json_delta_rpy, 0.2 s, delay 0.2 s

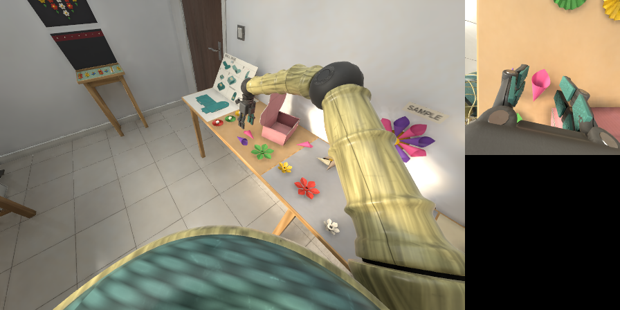R 926 134 852, 1 1 -100, 76 -65 0, 60. Base. Camera 127 19 1449, 65 16 -75, 25 -97 0

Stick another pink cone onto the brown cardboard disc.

{"arm": {"position": {"x": 2.2, "y": 1.4, "z": -8.3}, "rotation": {"roll": -0.5, "pitch": -0.1, "yaw": -0.5}}}
